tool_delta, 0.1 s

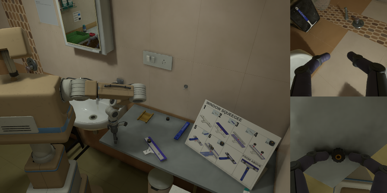R -204 1076 1046, 0 100 0, 15 0 -99, 36, tips 0 -27 130, 0 26 130. L -900 805 1311, -12 51 85, -48 -78 40, 35, tips 0 26 146, 0 -25 146. Base. Camera 1076, 0 57 82, 100 1 0

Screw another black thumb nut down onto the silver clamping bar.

R500500500500500500493t500505500i500495501 L500500500500500500499t500500500i500500500 B500500500
